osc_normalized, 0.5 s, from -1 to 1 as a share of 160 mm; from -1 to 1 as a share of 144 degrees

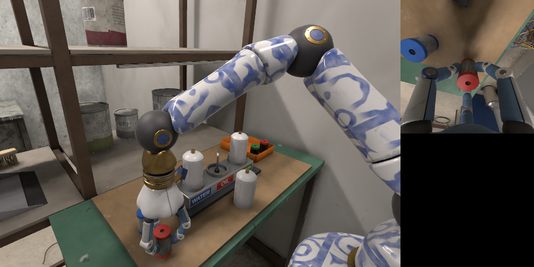R 441 250 67, 0 1 -100, -98 17 0, 29, tips 0 -21 146, 20 11 146, -20 11 146. Base. Camera 151 445 460, 64 -67 -38, -72 -70 3

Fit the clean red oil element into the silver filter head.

[0.135, -0.439, 0.495, 0.002, 0.001, -0.075, 0.81, 0.000, 0.014, -0.006, -0.026, 0.000, -0.009, 0.025, -0.018, -0.011, 0.000, 0.000, 0.000]
